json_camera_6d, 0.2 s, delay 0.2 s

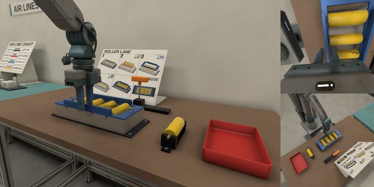R -183 40 543, -2 97 23, 46 -20 86, 26. Base. Camera 239, 2 -97 -24
{"arm": {"position": [-0.183, 0.040, 0.543], "rotation": [-0.887, -0.130, 0.444, 0.462, -0.197, 0.865], "gripper": 0.026}, "base": [0.000, 0.000, 0.000]}

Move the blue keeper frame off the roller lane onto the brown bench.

{"arm": {"position": [-0.183, 0.039, 0.543], "rotation": [-0.887, -0.130, 0.443, 0.461, -0.197, 0.865], "gripper": 0.000}, "base": [0.000, 0.000, 0.000]}
